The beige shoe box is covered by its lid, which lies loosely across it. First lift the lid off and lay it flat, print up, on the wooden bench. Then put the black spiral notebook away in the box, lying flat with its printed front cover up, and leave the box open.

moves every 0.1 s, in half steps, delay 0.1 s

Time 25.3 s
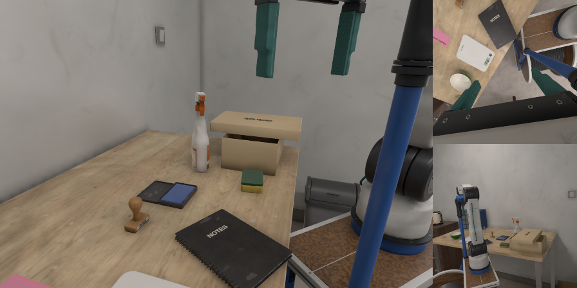C520 R525508336500600500589500545110

hold
R490500512498500499500
R474502533497500498500
R465502558489500498500
R465502577485500497489
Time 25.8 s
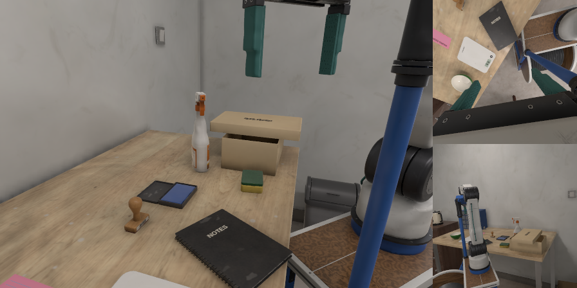C520 R521508341501600498589500545110

R483502589481498500500
R507502593475498503500
R529500595472498506500
R533504593475500510490
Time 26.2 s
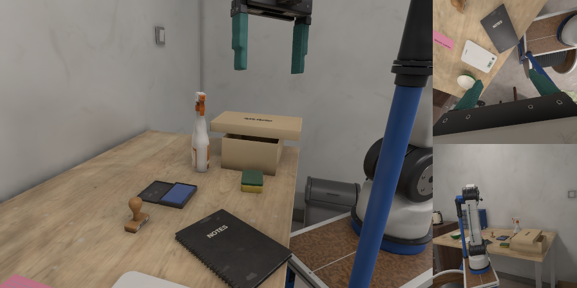C520 R519508360500598480589509546099

R534508591477502514500
R536512592480504516500
R537518590482506517500
R537522590485508519491
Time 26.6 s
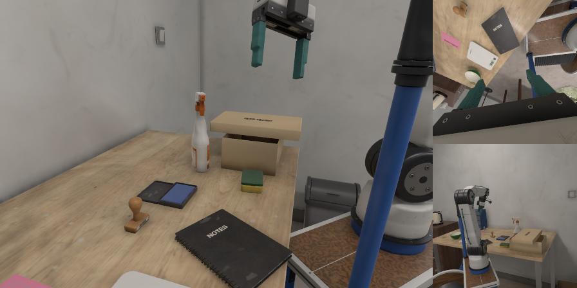C520 R527511381489592463587527541089

R538524589487508520500
R541528588490510522500
R539530587493512522500
R540532585496512521500
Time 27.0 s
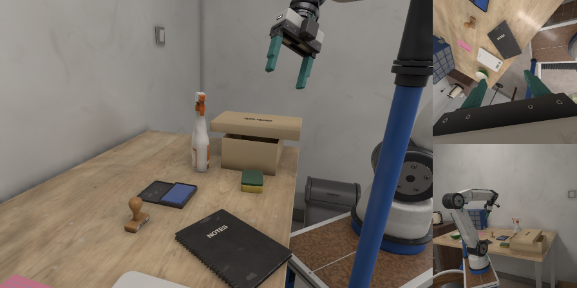C520 R536516401471584455584545531080

R540536582497512519500
R542538579497512519500
R542540579499512521500
R544542580499514521500
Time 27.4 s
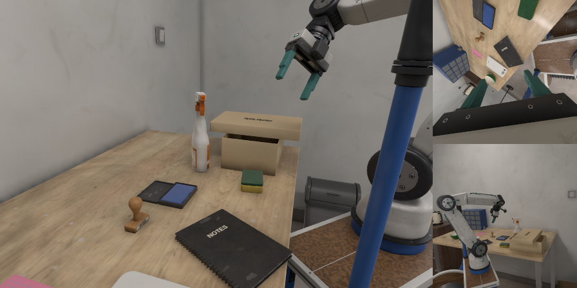C520 R545524419453576455577560522080

R545544581499514521500
R546544580499514521500
R549546579498516522500
R550548577497516524500
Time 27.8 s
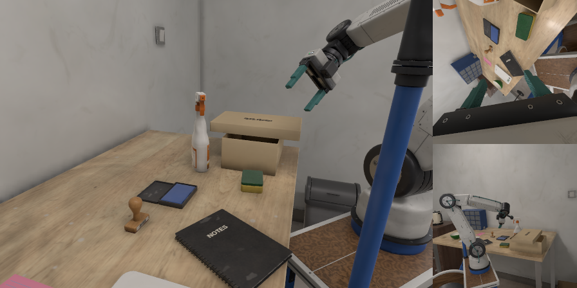C520 R555533436436566460567573512080

R550548577497514527500
R550548577497514527500
R549548576498516529500
R546550577498516532500
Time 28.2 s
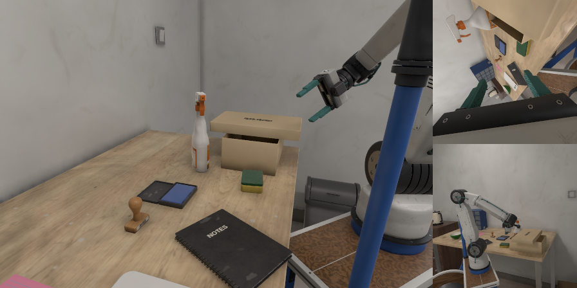C520 R566543453419549468551586504080

R542550575498516532500
R539552573498516532500
R536552570501516532500
R532552568504518531500
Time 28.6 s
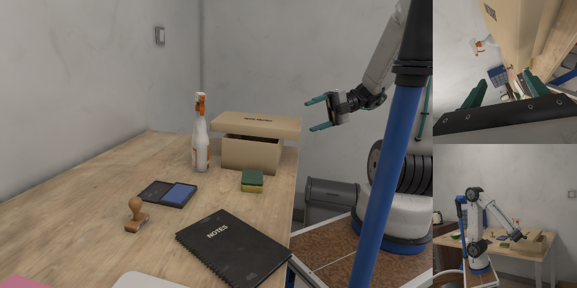C520 R575554470406526478527596498080

R529550566504520531500
R527548565505520529500
R513540551505516522500
R491522530503510514500
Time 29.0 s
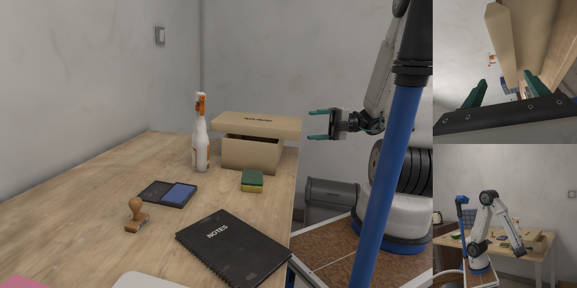C520 R581565484400505493505600499080

R481510511
R486504503499502502500
hold
hold
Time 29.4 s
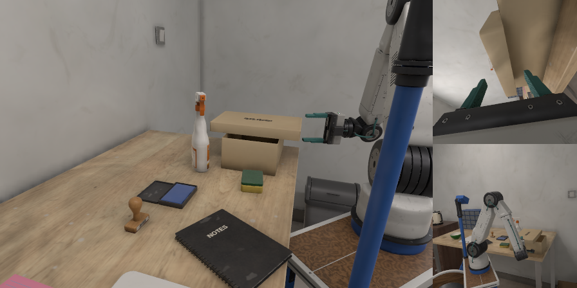C520 R578567487400500496500600500080

R498500499
R484500499
R471500498
R466500497
R466498497
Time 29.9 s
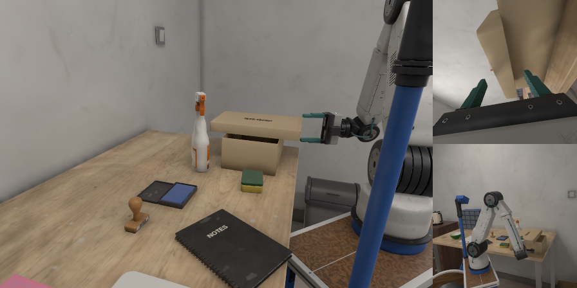C520 R575567487400500496500600500080

R468498498
R471500498
R481500500
hold
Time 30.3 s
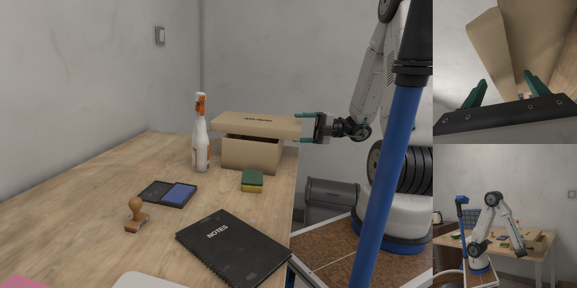C520 R568567486400500496500600500080

hold
R500500500500500500460
R500500500500500500460
R500500500500500500460
hold
R500500500500500500460
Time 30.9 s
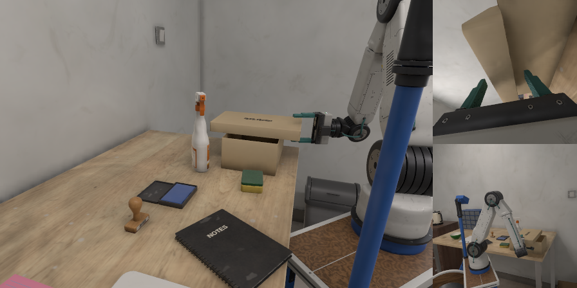C520 R567567486400500496500600500076

R500500500500500500460
R500500500500500500460
hold
hold
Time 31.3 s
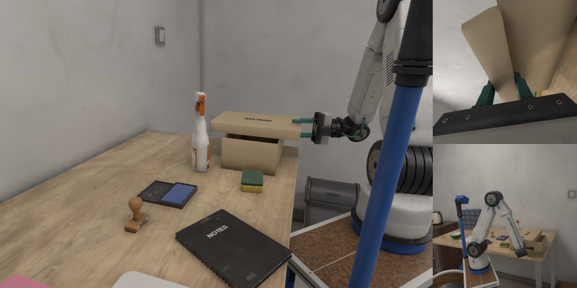C520 R567567486400500496500600500036

hold
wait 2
R500470500
R496442502501500498500
R471444519500498493500
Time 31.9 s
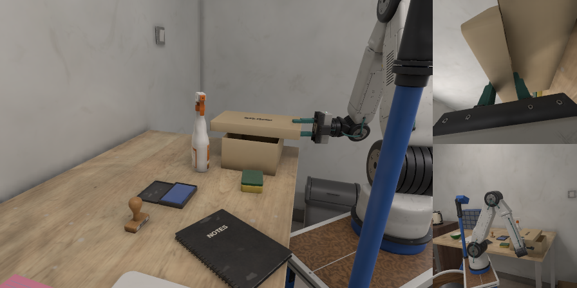C520 R567565487400500496500600499035

R444462540496496488500
R424474549494494484500
R417482551495494482500
R413486551495492482500
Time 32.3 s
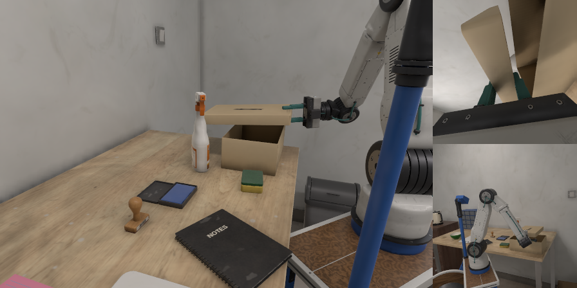C520 R556555494401509493510600497035

R410486547496490483500
R407486545498490485500
R408488543497490486500
R406488539499490487500
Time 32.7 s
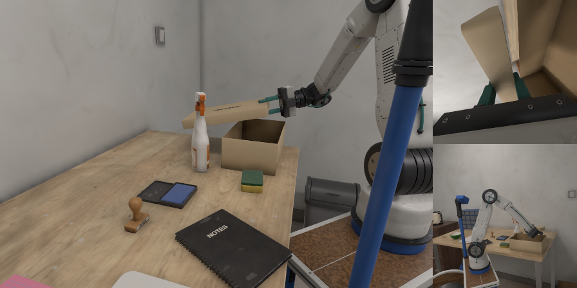C520 R536552504404522485523597495035

R405488537499488487500
R406488532499488487500
R404488531499486487500
R403486526499484487500
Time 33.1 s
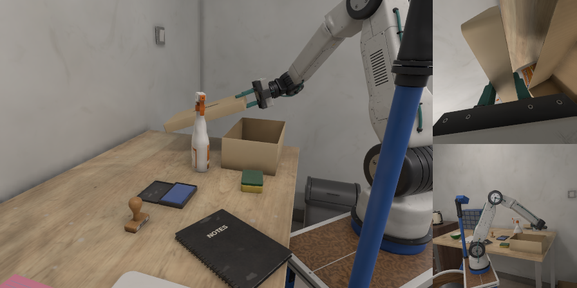C520 R516549512408532476534594497035

R402486523500484486500
R403484518501484484500
R403482514500484481500
R404480510500482481500
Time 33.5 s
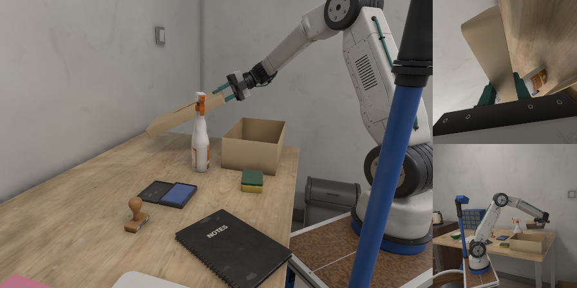C520 R494546517417543464545589501035

R405480508502482482500
R407480504503484481500
R412478500503486481500
R431484501503490485500
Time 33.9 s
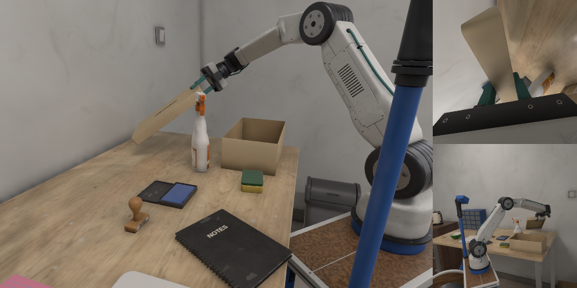C520 R473542519431556454559581509035

R452490500502496489500
R474492500502498494500
R488496500
hold
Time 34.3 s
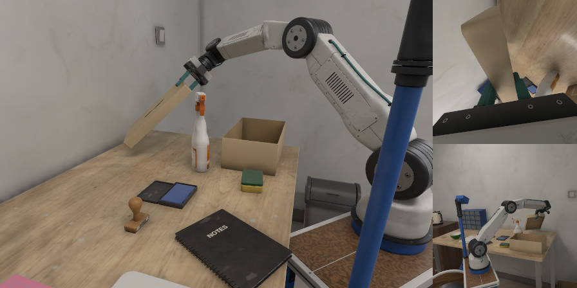C520 R461539519439563452566574514035

hold
hold
hold
R500524500
R500546500
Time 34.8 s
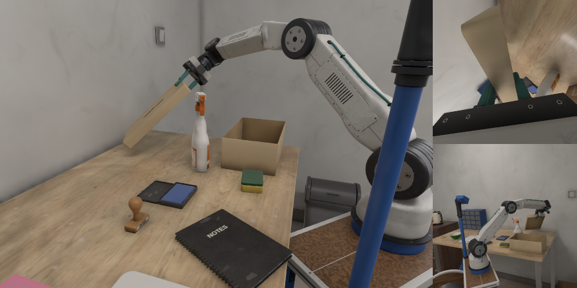C520 R461539519439563452566574514035

R500548500
R500534500500500500540
R500518500500500500540
R500506500500500500540
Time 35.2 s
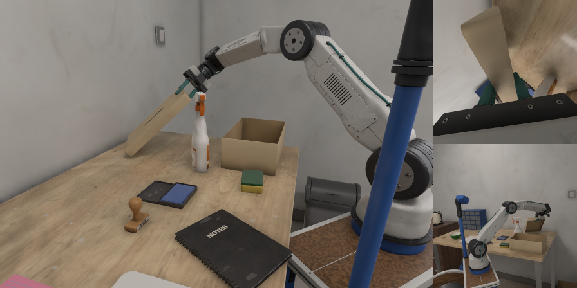C520 R461548519439563452566574514035

R500500500500500500540
R500500500500500500540
R501498498500500500523
hold
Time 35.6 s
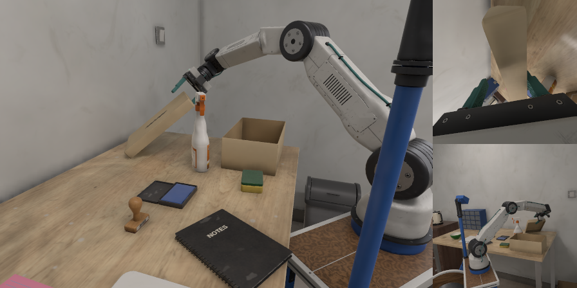C520 R461549519439563452566574514075

hold
R502502501
R512520503502500497500
R525540506502500494500
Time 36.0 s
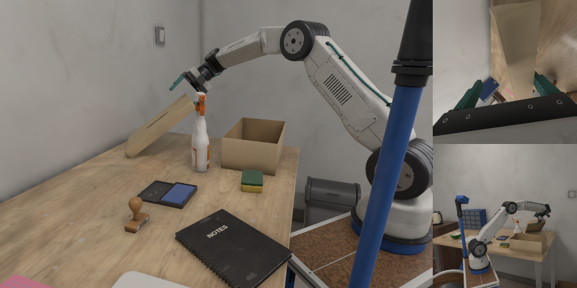C520 R461549519439563452566574514098

R528550508501500491500
R528552508501500491500
R528552508503500492500
R526554507504500491500
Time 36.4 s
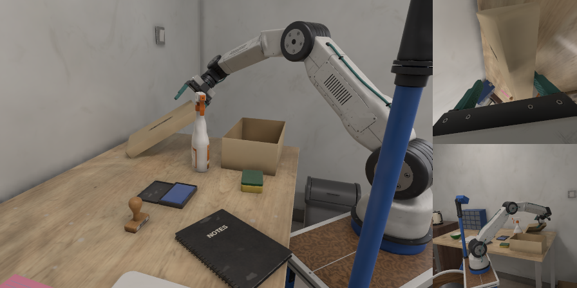C520 R467559520443567452570570515098

R523554505502500489500
R520554506501500491500
R518552505503500492500
R515550503503500492500
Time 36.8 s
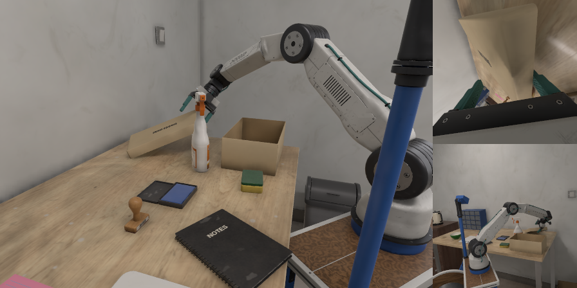C520 R472571522447571454574565516098

R512544503502500494500
R509544504502500494500
R508540503502500494500
R508540503502500494500
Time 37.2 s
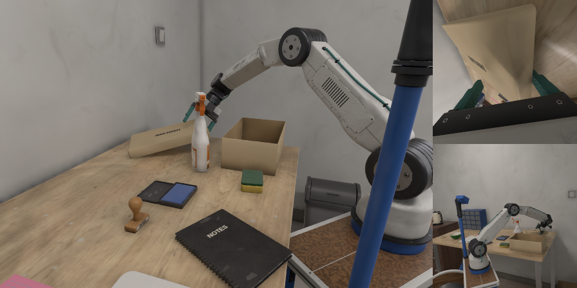C520 R475582522451574455577561517098

R511536502502500494500
R512528503502500494500
R517516504
R518506505
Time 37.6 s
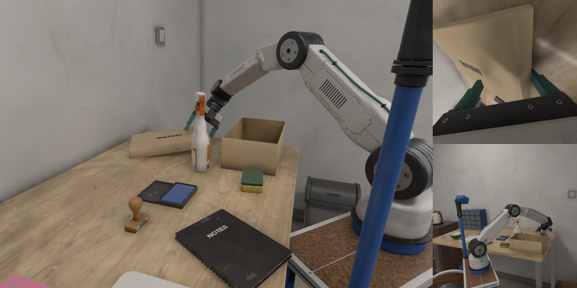C520 R477590523454577455580557517098

R521500504
R519500503
R512498503
hold
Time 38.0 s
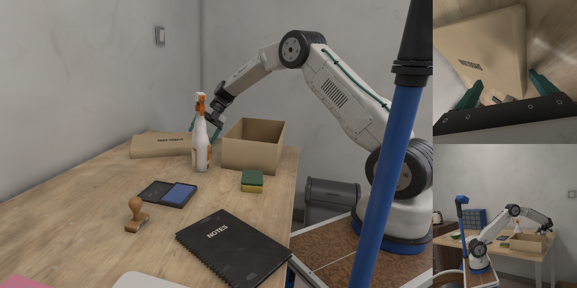C520 R481591524455577455580557517098

hold
R517476504500500500503
R533448507
R545428508
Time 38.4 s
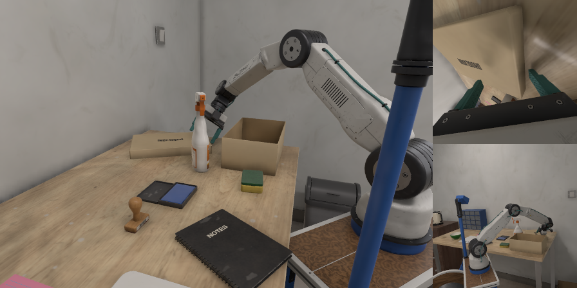C520 R483589524455577455580557517098

R548424502
R537414483500496496500
R521410464501494491500
R511410450502494489500
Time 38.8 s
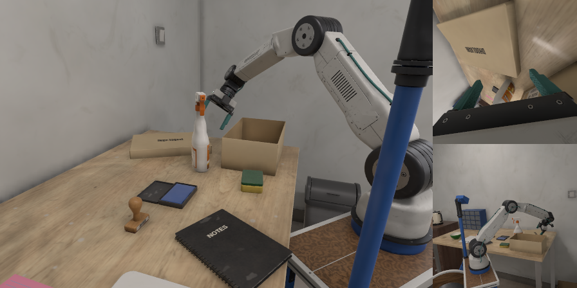C520 R492572524456578455581556518101

R508410443503496488507
R507412441505496489500
R509414437505494489500
R507420433505494489500
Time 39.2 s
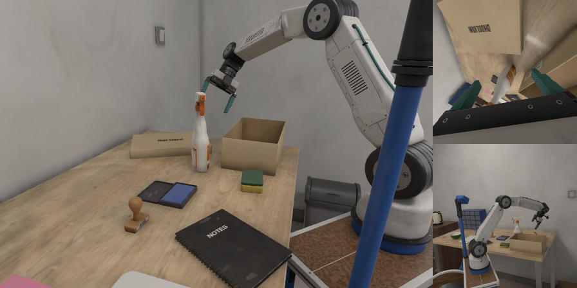C520 R495552512464582456584549522108

R508422429506494487500
R507430422508494488500
R506438413508494488500
R506450409510492488500
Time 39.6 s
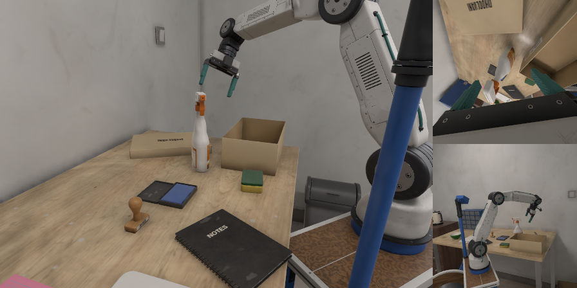C520 R496535496473587459587540528108

R505462403510492488500
R504474398509492487500
R502488397509490487500
R502504397510488488500
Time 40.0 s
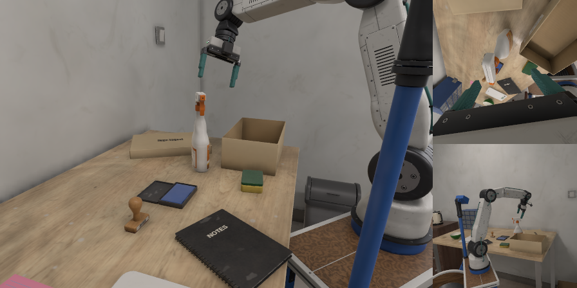C520 R497526475484592465589529536108

R501516398510488488500
R497530401508490488500
R498542404506490487500
R497550408506490490500
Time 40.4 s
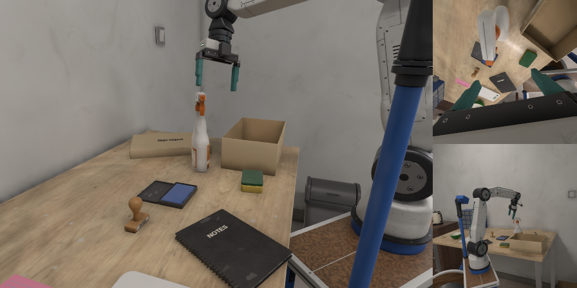C520 R497530452496596472588517545108

R496554410506490490500
R497558412505490492500
R495564416506490494500
R495566419508490495500
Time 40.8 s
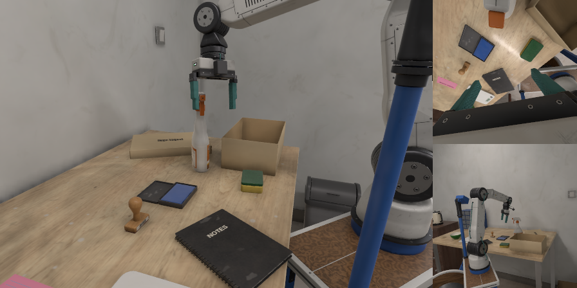C520 R497542432506597477585507553108

R495568419507490497500
R496568421506492499500
R496568421506492499500
R496570421507490500500
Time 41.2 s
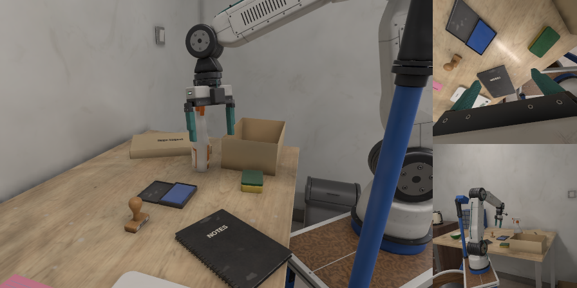C520 R496557414510598483581502559108

R497570422506490502500
R497572422505492503500
R497572422504492505500
R499572423503492507500
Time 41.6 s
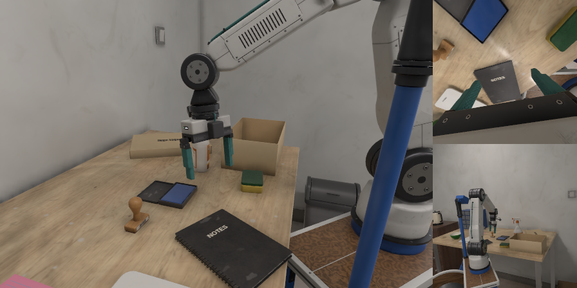C520 R495573397511599489576499565108

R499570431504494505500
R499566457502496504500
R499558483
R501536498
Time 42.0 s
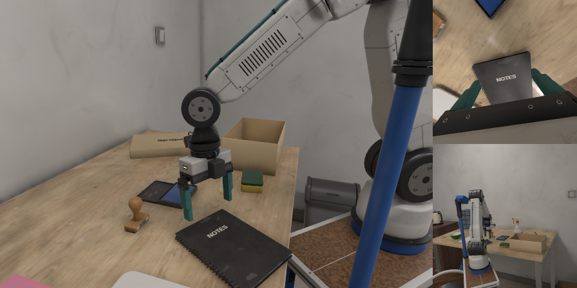C520 R495589383508599493573499568108

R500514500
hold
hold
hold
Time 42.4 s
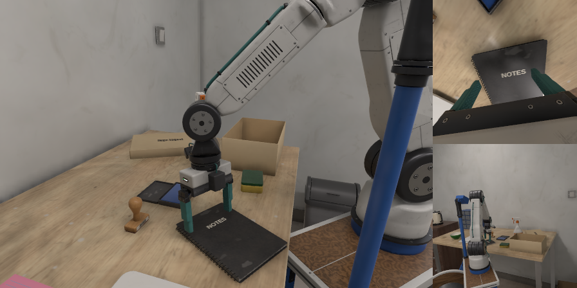C520 R495594382507599492573500568108

hold
R499502528500502500500
R498504556500504500500
R497504560500504500500
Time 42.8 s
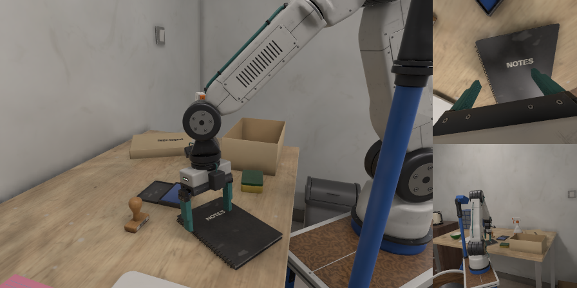C520 R495594384507599492573500568108

R498504548500504500500
R499502531
R500500514502502501500
hold
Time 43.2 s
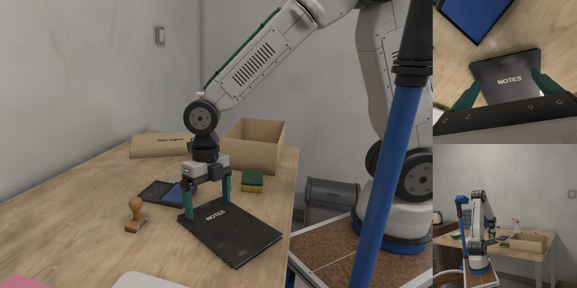C520 R494595395507599491575500566108

hold
hold
R499510509
R497518515
